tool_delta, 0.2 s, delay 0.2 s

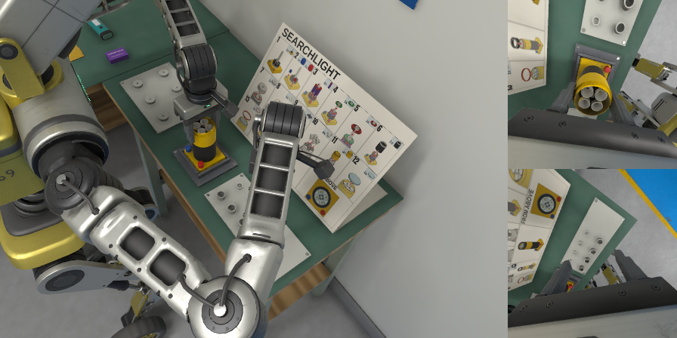R 73 677 405, 0 100 0, -15 0 -99, 80. L -75 743 610, 0 100 0, -79 0 -62, 59. Base. Camera 860, 5 83 56, 100 -6 0

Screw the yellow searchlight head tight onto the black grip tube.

R500500500 L500500500500500424515 B500500500
